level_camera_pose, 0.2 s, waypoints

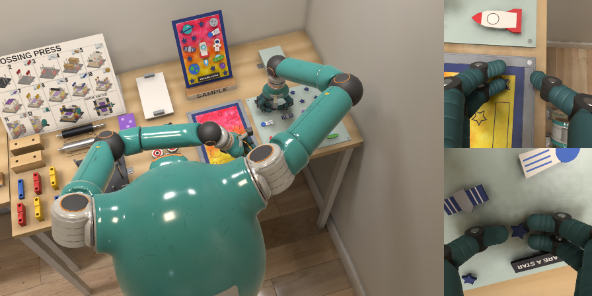R 128 1378 1011, 0 100 1, -100 0 3, 18, tips 0 -18 129, 12 17 130, -12 17 131. L 43 1344 803, 56 81 16, 28 0 -96, 26, tips 0 22 145, 12 -21 146, -12 -21 147. Base. Camera 1381, -4 85 53, 100 4 0
R532844503500600501400500503018t500500500i500500500m500500500 L511836451556581516528500404026t500500500i500500500m500500500 B500500500

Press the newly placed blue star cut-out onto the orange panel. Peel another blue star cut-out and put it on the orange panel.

R532846503500600501400500503018m500499500 L511837451556581516527500404027i500499500m500499500
